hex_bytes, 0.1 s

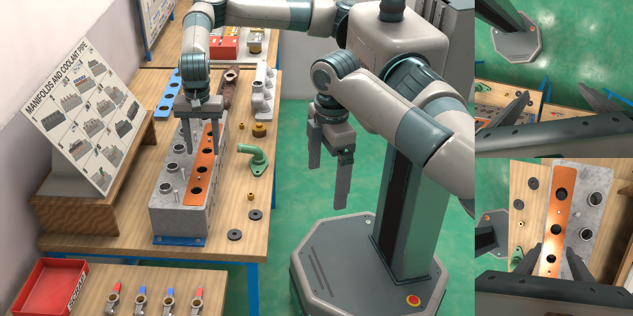R -134 820 1140, 0 100 1, -99 0 11, 64. L 159 681 809, 0 100 0, 25 0 -97, 128. Base. Camera 970, -3 60 80, 100 4 0

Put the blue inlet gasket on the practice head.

7128637538008008007FB800800800800800800000800800800
